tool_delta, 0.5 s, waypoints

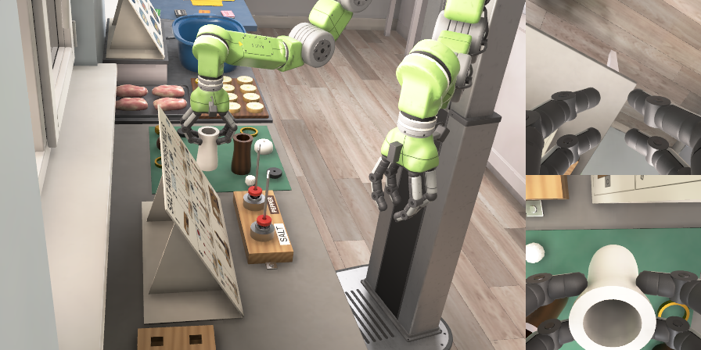R -78 759 1407, 0 100 0, -98 0 -18, 33, tips 18 -25 130, 18 24 130, -18 24 130, -18 -24 130. L 283 600 925, 1 100 0, 60 0 -80, 21, tips 18 18 147, 18 -18 147, -18 -18 146, -18 18 147. Base. Camera 887, 4 51 86, 100 -8 0

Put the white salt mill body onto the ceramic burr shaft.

R550418434500500477485t500503499i500494498m500493497r500508497 L500500500500500500501t500500500i500500499m500501500r500500500 B500500500
